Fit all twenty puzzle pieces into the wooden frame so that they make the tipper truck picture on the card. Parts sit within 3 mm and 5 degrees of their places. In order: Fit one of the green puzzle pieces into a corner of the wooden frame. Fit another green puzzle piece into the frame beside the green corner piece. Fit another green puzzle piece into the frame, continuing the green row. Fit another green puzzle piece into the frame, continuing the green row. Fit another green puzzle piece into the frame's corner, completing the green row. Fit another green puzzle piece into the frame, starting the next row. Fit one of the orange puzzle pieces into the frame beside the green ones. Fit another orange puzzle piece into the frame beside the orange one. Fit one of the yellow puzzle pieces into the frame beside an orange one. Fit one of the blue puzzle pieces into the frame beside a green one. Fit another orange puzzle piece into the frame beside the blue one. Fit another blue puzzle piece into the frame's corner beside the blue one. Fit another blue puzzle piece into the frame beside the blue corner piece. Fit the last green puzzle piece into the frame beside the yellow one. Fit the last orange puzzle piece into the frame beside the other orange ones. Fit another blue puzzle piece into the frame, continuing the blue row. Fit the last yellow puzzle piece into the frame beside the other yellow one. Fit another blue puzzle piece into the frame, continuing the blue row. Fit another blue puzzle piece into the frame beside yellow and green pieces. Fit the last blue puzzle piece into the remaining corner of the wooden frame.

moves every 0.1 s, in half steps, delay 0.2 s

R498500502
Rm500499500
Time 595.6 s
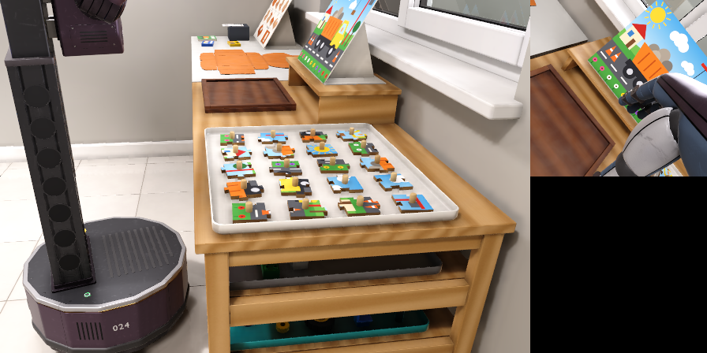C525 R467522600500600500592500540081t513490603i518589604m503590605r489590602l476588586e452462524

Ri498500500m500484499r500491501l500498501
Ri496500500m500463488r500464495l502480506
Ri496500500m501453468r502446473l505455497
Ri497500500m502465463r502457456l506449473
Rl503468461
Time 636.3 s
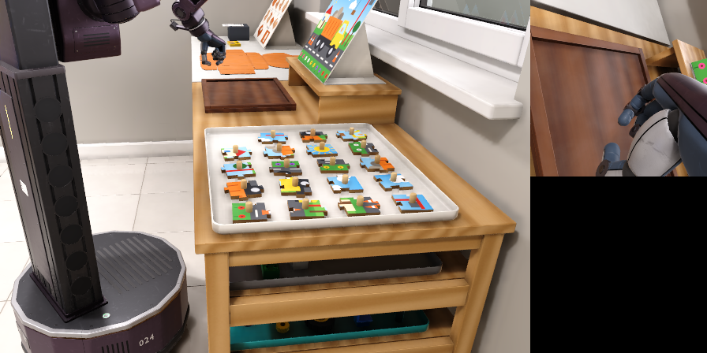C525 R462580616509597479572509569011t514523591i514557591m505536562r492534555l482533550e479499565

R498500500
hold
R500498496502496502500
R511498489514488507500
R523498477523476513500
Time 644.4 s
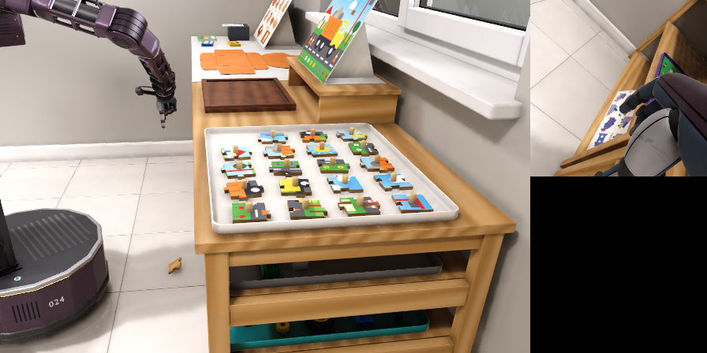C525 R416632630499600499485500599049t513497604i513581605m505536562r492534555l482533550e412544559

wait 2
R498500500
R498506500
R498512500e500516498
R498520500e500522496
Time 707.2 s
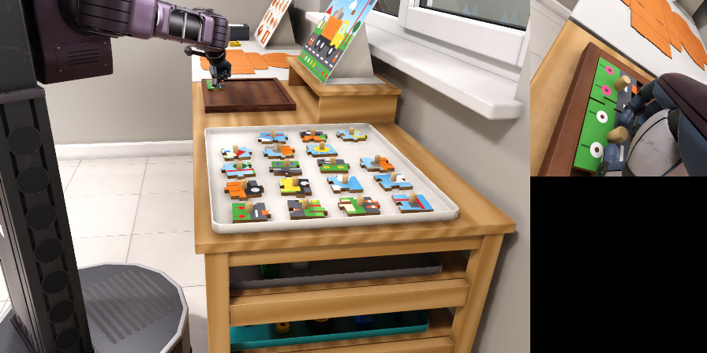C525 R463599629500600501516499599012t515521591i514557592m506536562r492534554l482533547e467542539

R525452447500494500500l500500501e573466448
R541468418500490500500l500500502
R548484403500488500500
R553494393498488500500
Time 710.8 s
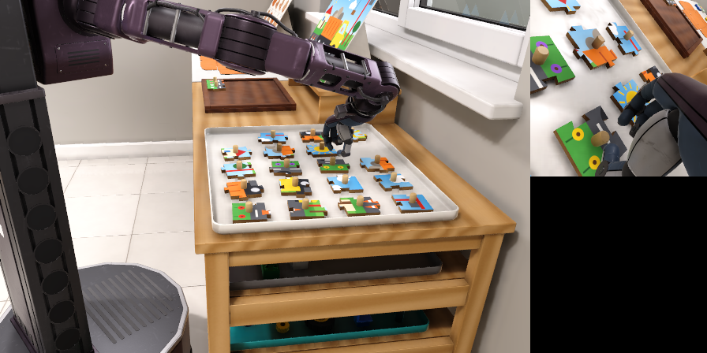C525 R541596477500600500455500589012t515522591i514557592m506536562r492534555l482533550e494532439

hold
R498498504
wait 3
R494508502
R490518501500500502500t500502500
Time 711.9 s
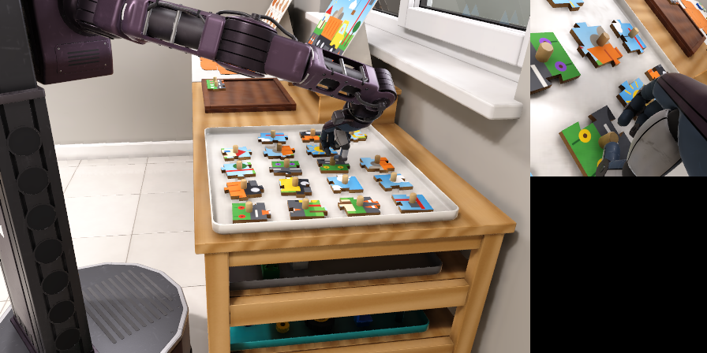C525 R540599477499600500455500589009t515524590i514555591m506536562r492534555l482533550e494533439

Ri500495500
Rt500502500i500495500
Rt500501500i499500500
Rt500500499i500498499m500500499r500500499
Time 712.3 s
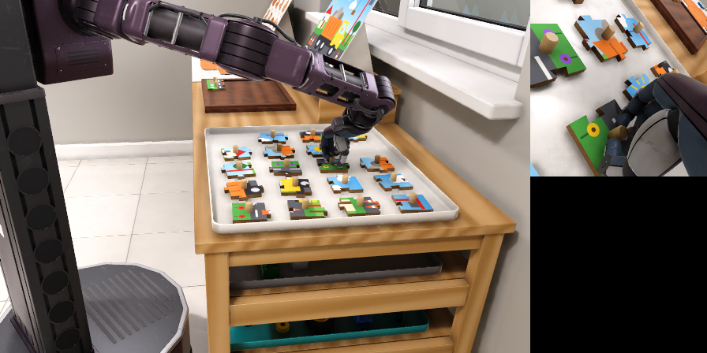C525 R540602477499600500455500589004t515527591i515550592m505536562r492534556l483533550e495535440

Rt500502498i501496498m500500497r500500497l500500498
R498490502i501496498
R498472502t501505498i501495498m500500497l500500498
R493452510500504500500m500500497r500500498l500500498
R482438527500508500500r500500498
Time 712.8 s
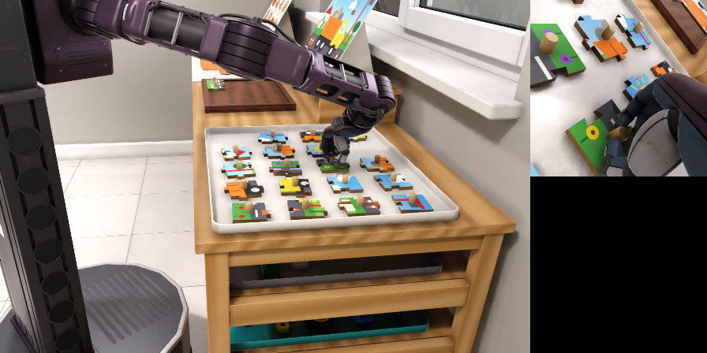C525 R540601477499600500455500589003t514527590i516548591m505536560r492534554l482533549e495535440

R469442554500516500500m500500497r500500498l500500498
R455462579500524500500r500500498
R446482597500530500500
R441494605500532500500m500501498r500501498l500501498
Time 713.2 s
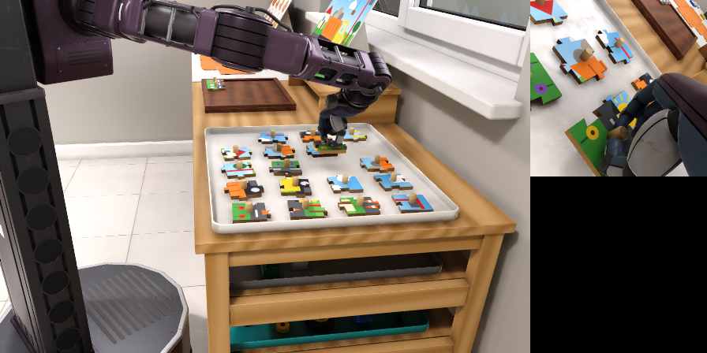C525 R537591482500600500460500592002t515527590i516548591m505536557r492534551l482533547e492530435

R441498607502532500500
R441500605502532500500e511500515
R441500605502532500500e517496523
R441500609502532500500r499501499l500501500e522502535
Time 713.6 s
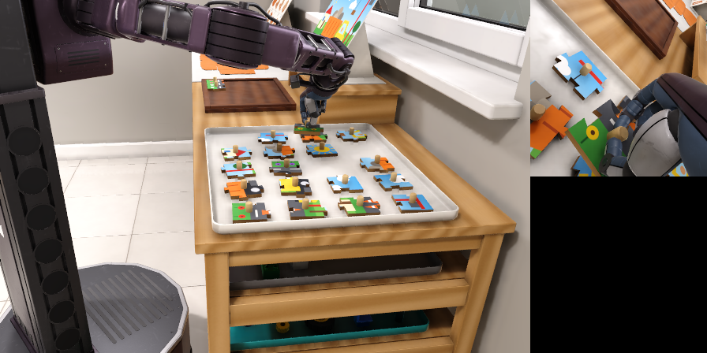C525 R527589502500600499481501598003t515527590i516548592m505537554r492534549l482534544e491529433

R439500608502532500500
R441500605502532500500
R439500606502532500500
R441500607500534500500
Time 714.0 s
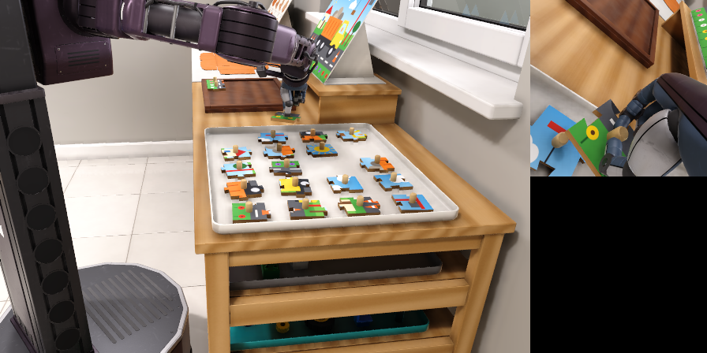C525 R515589523500600500503500600003t515527590i516548592m505537554r491535548l482535544e495529440

R441500605500534500500
R443500603502534500500
R441500605502532500500e517522609
R441498605502532500500
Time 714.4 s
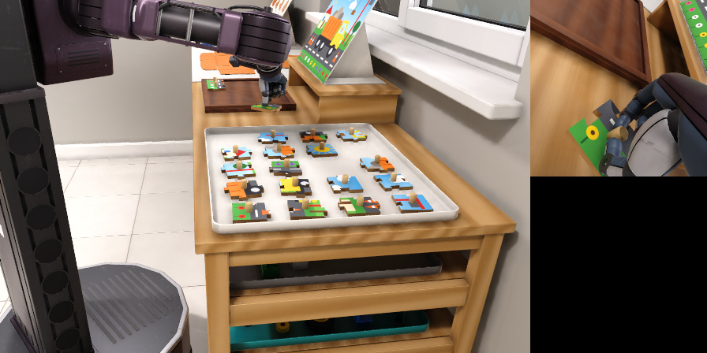C525 R503589544500600500525500597003t515527590i516548592m505537554r491535548l482535544e501533456

R441498605500532500500
R441500605500534500500
R441500605500534498500e475512637
R441500605500532498500e467482638
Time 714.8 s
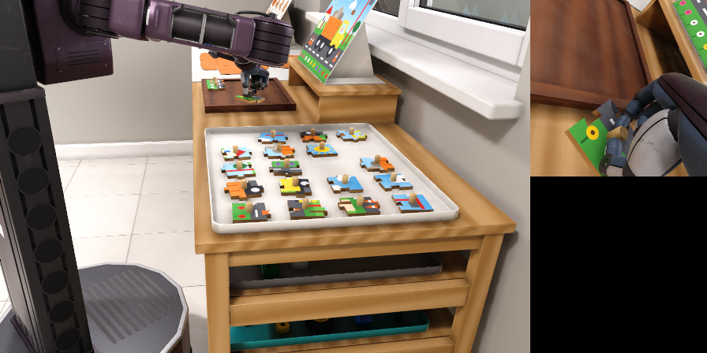C525 R492589565499600500546500589003t515527590i516548592m505537554r491535548l482535544e503538480

R441498603502532498500e457460638
R441498605502532500500e443456635
R442498601502532498500e430474624
R446498597500530498500e421492609
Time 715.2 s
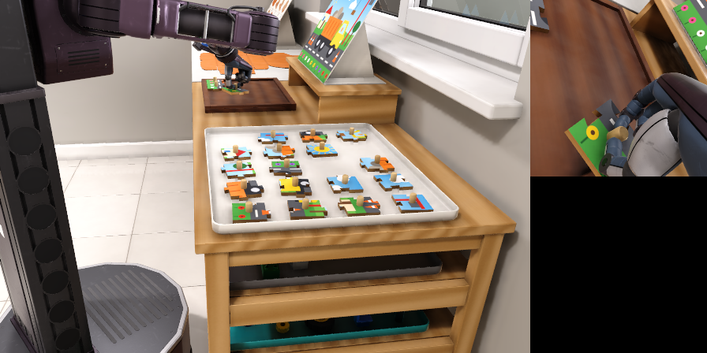C525 R480590586500600500565500576003t515527590i516548592m505537554r491535548l482535544e496536508

R448504587500526500500
R457510573500522500500
R469520550502516500500
R482526529502510498500
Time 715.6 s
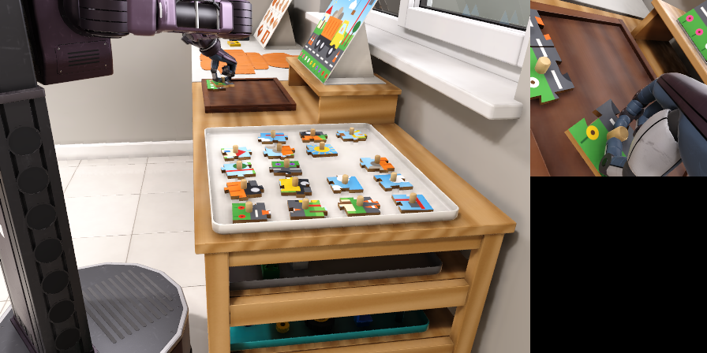C525 R469590606500600500579500561003t515527590i516548592m505537554r491535548l482535544e481534531

R491522513
R496512504
R498502500500500500500
R500500498
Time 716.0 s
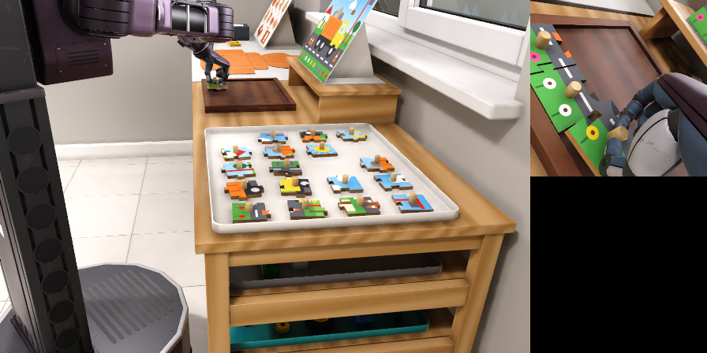C525 R465594613501600501584499554003t515527590i516548592m505537554r491535548l482535544e471537538

hold
hold
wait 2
R498498498
hold
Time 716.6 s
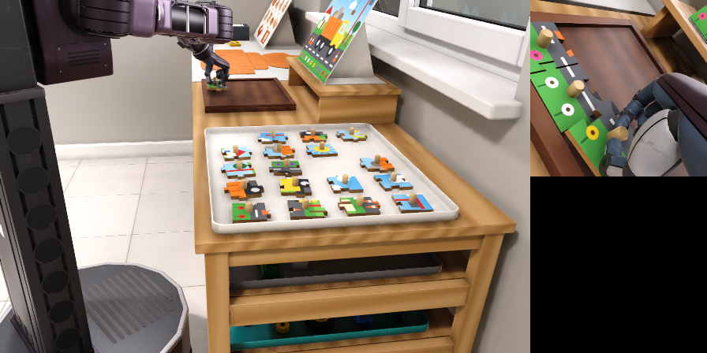C525 R465595613500600501584499554003t515527590i516548592m505537554r491535548l482535544e471538538

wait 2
R498502498500510494500
R498504496503518490500e481486517
R498506496502516492500
R500504498
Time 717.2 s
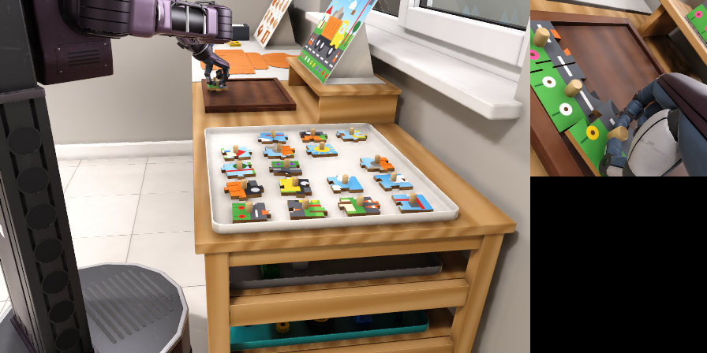C525 R465595613503600501586497551003t515527590i516548592m505537554r491535548l482535544e471538538

R500508498
R498506500
R498508500
R498508498
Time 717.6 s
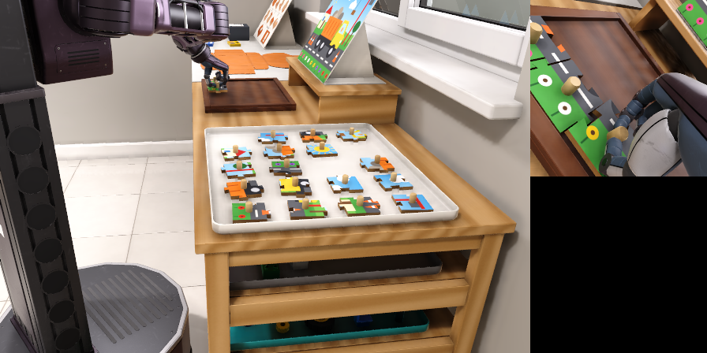C525 R466597613505600502589495546003t515527590i516548592m505537554r491535548l482535544e468537540

R498506498
Rt501503499i501495497
hold
hold
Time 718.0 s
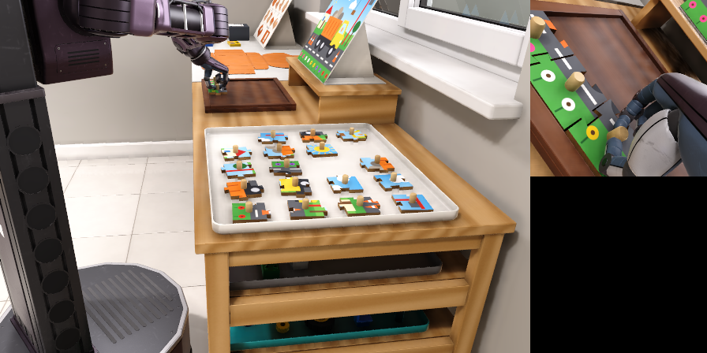C525 R465598613505600502588495546003t515527590i516548592m505537554r491535548l482535544e468538540

R498504502
R498506502500502500500t500503499i500497498
R498506502t500501500i500499500
Rt500499500i500501500
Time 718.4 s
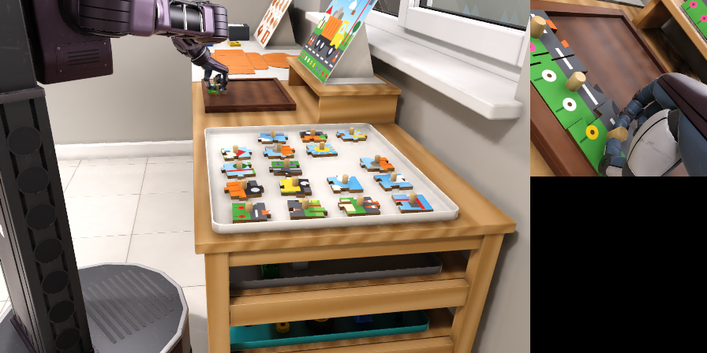C525 R465599613505600502589495546003t515527590i516547591m505537554r491535548l482535544e468538540

Rt500497500i500503500
Rt500495500i500505500
Rt499493501i499509500m500499504r500499502l500500501
Rt500498500i499507500m500499506r500498503l501498503
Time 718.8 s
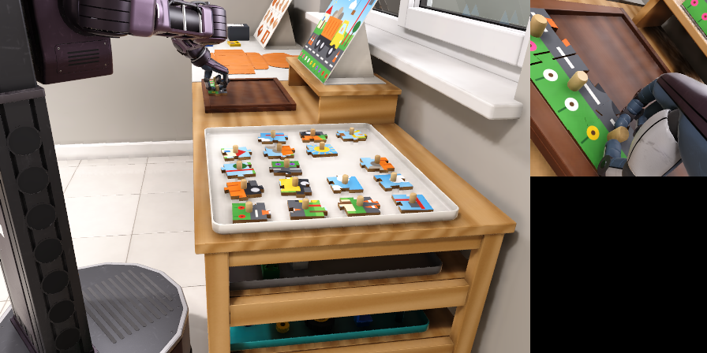C525 R465599613505600501589495546006t515525590i515550591m505537554r491535548l482535544e467538540

Ri499504500m500499506r500499505
Rt500502500m500500504l500499502
Rm500500503r500500503l500500501
R498496500l500500501
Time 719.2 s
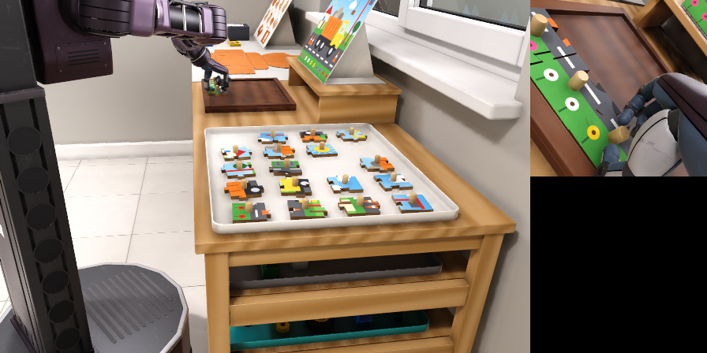C525 R465599613505600501589495546012t515522590i514557591m505536560r491534552l482533547e467539540

R498480500r500500502l500500501
R500464496l500500501e512470497
R511452477500498500500l500500501e533446488
R525452453l500500501e554434469
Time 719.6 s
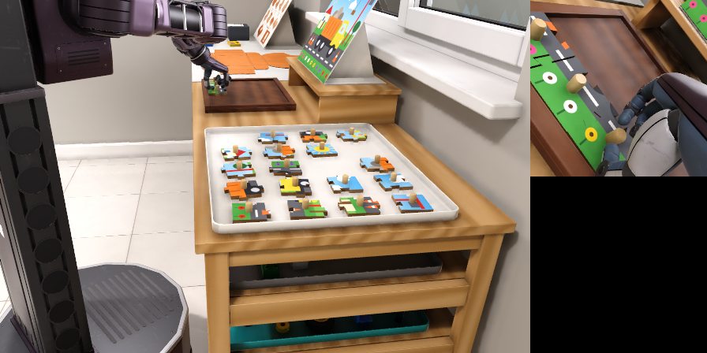C525 R465597613505600501589495546012t515522591i514557591m505536562r491534555l482533548e467538540

R541464426498498502500e567426454
R550480409498496502500l501500501
R552492399e560422438
R553498397498496502500e552428435
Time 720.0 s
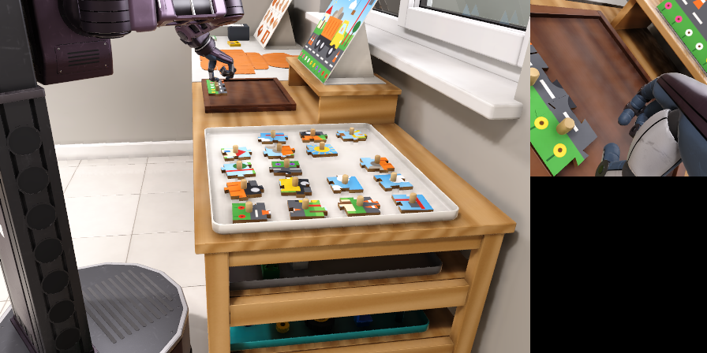C525 R471589603505600502588495547012t515522591i514557591m505536562r491534555l482533549e477526535

R553498395e557448419
R549500395498496502500e558478411
R549500395498496502500e552484407
R545500395498496502500e546482401
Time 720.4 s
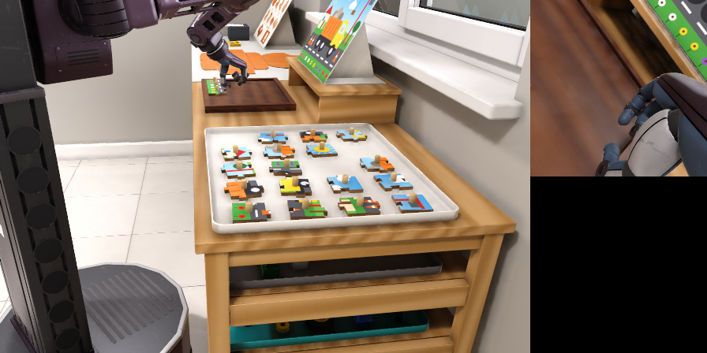C525 R482588583504600502587496550012t515522591i514557591m505536562r491534556l482533550e489514521

R543498394498496502500
R539500394
R539498396498496500500
R537500394498496500500
